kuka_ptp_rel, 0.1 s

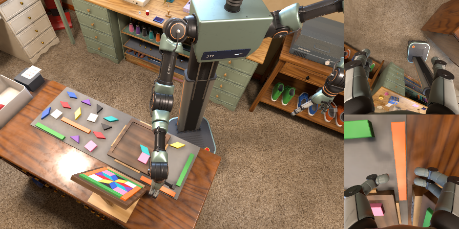R joints 33 15 53 12 -87 27, 576 -373 940, 0 0 -100, 81 -58 0, 48, tips 0 -33 130, 12 32 131, -12 32 131. L joints -23 136 122 -61 47 -60, 411 362 1226, 0 0 -100, 0 -100 0, 126, tips 0 75 145, 12 -74 147, -12 -74 147. Torso joints 916. Base. Camera 877 -422 2084, -52 14 -84, 16 98 6

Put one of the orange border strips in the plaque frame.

R: PTP_REL {A1 0.18, A2 -0.10, A3 -1.23, A4 -0.09, A5 1.03, A6 -0.20}
R: GRIP(36.0)
